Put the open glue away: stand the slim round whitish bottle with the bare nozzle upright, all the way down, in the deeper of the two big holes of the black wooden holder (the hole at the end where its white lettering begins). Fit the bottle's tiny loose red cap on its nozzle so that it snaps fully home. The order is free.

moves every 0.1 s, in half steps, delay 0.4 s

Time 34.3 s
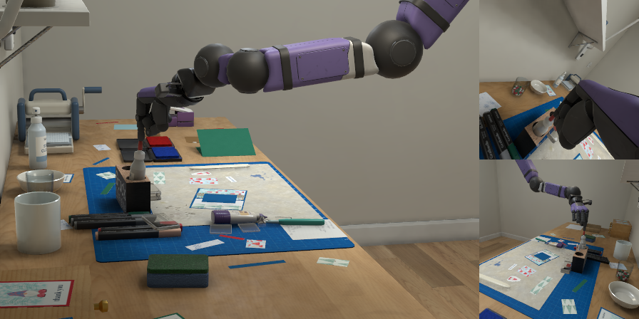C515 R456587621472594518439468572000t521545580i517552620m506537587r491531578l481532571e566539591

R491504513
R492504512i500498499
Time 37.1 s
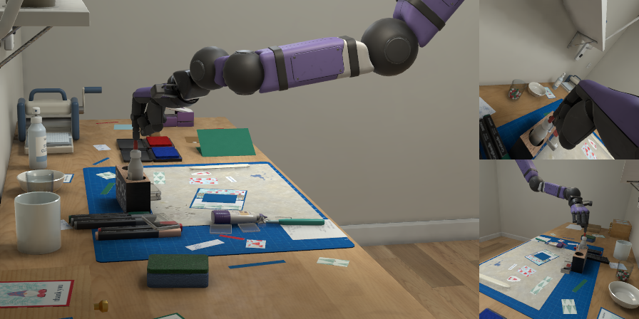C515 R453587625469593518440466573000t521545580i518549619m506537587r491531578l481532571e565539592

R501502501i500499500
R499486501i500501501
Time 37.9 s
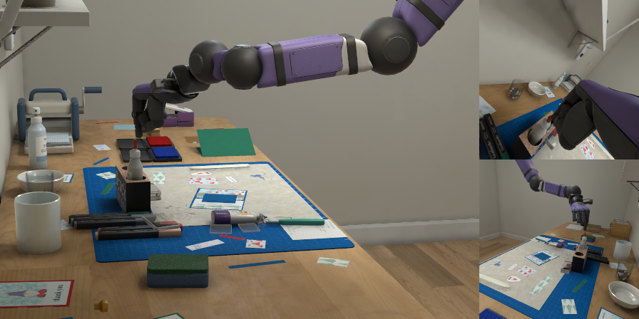C515 R453585625471594517439468573000t521544580i520541615m506537587r491531578l481532571e564538592

R532472524
R521482516i500501500
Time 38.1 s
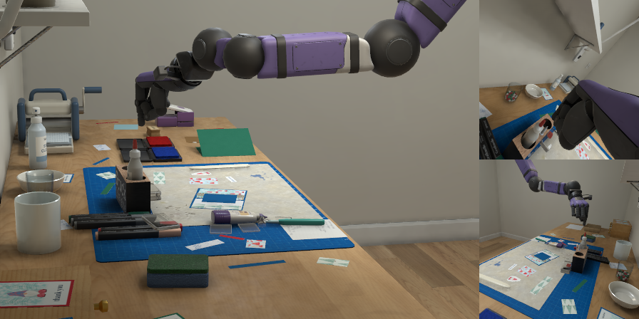C515 R455579627471594517439468573000t521544580i519544617m506537587r491531578l481532571e566540593

hold
hold
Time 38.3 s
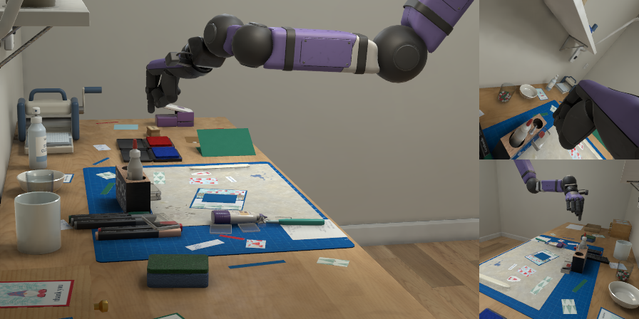C515 R460573630471594517439468573000t521544580i518548619m506537587r491531578l481532571e570542594

hold
hold
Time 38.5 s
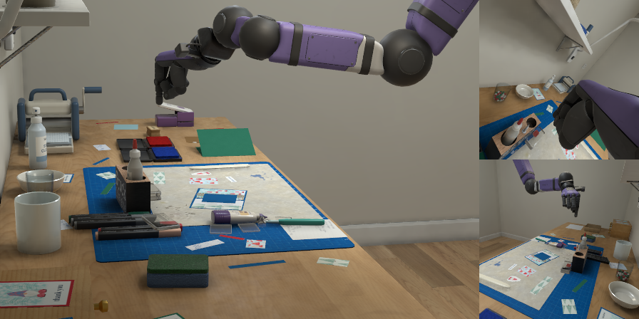C515 R464570633471594517439468572000t521544580i518549619m506537587r491531578l481532571e572544595

hold
hold
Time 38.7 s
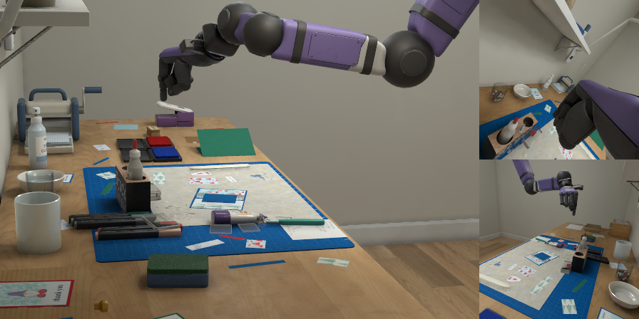C515 R465569634471594517439468573000t521544580i518550619m506537587r491531578l481532571e573544596

hold
hold
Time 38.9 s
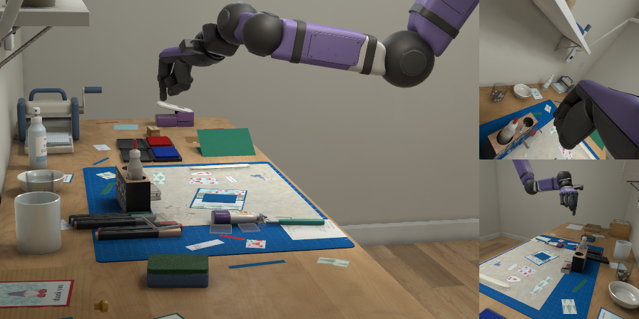C515 R465569634471594517439468573000t521544580i518550619m506537587r491531578l481532571e573544596

hold
hold
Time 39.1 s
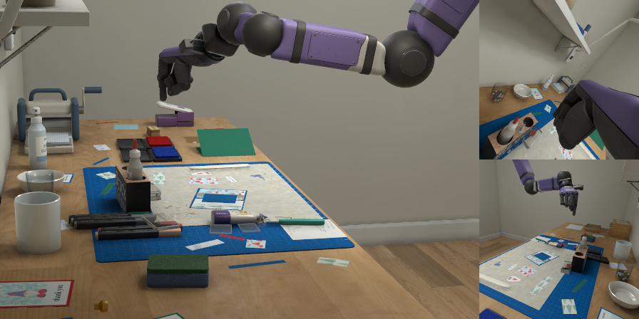C515 R465569634471594517439468573000t521544580i518550619m506537587r491531578l481532571e573544596

hold
hold
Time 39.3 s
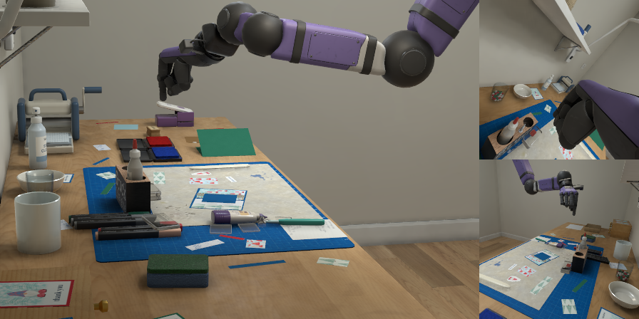C515 R465569634471594517439468573000t521544580i518550619m506537587r491531578l481532571e573544596

hold
hold
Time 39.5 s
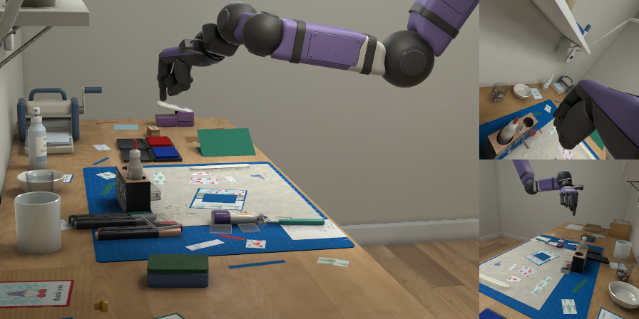C515 R465569634471594517439468573000t521544580i518550619m506537587r491531578l481532571e573544596

done
